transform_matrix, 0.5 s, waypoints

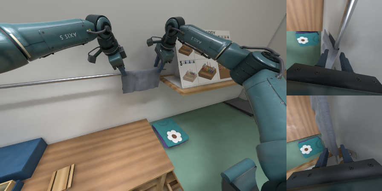R 609 -300 447, 46 6 -88, 89 1 47, 39. L 605 -103 449, 44 -37 -82, 88 1 47, 37. Base. Head -20 30. Camera 114 -31 584, 81 -30 -50, -34 -94 0
right matrix: -0.038 0.885 0.464 0.609 0.998 0.012 0.058 -0.300 0.045 0.465 -0.884 0.447; gripper: 0.039
left matrix: 0.163 0.884 0.439 0.605 0.930 0.012 -0.368 -0.103 -0.331 0.468 -0.820 0.449; gripper: 0.037
base: 0.000 0.000 0.000
head: -0.350 0.523

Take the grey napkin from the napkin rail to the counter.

right matrix: -0.029 0.885 0.464 0.615 0.999 0.005 0.054 -0.299 0.045 0.465 -0.884 0.435; gripper: 0.036
left matrix: 0.165 0.882 0.442 0.612 0.926 0.016 -0.377 -0.103 -0.340 0.472 -0.814 0.437
